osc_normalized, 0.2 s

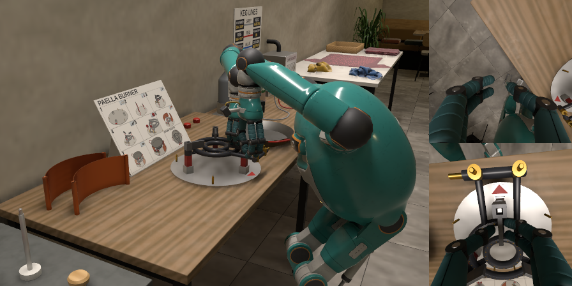R 377 -32 127, 0 0 -100, 52 85 0, 14, tips 0 -17 145, 12 14 146, -12 14 146. L 380 355 238, -2 4 -100, 36 -93 -4, 20, tips 0 19 146, 12 -18 147, -12 -19 146. Base. Camera 516 1416 650, -4 -94 -34, -100 4 1

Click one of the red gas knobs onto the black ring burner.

[0.029, -0.063, 0.202, 0.000, 0.002, -0.028, 0.23, 0.000, -0.042, 0.001, 0.000, 0.050, 0.000, 0.000, 0.050, 0.000, 0.000, 0.000, 0.000, 0.000, 0.000, 0.000, 0.68, 0.000, 0.000, 0.000, 0.000, 0.000, 0.000, 0.000, 0.000, 0.000, 0.000, 0.000, 0.000]
